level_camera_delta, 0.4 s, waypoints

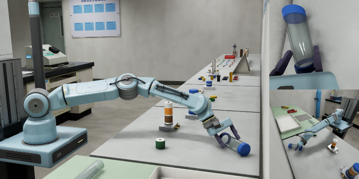R 353 478 1255, 46 81 -37, -88 35 -32, 64. Camera 498, -1 18 98, 100 3 0

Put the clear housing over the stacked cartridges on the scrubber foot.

R500500500500500500482
